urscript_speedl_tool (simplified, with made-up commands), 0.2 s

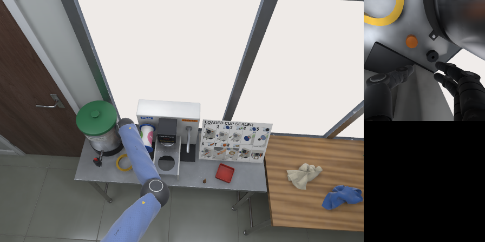R -258 1475 735, 14 93 35, -55 -22 81, 50, tips 0 -37 177, 15 35 178, -15 35 178. Base. Camera 1550, 2 86 50, 100 -3 0

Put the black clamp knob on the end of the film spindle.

speedl(in_tool([0.001, 0.100, 0.010, 0.08, 0.49, -0.38]), a=5)
rq_move(170)
set_thumb([0.000, 0.000, 0.000])
set_index([0.000, 0.000, 0.000])
set_middle([0.000, 0.000, 0.000])
set_base([0.000, 0.000, 0.00])
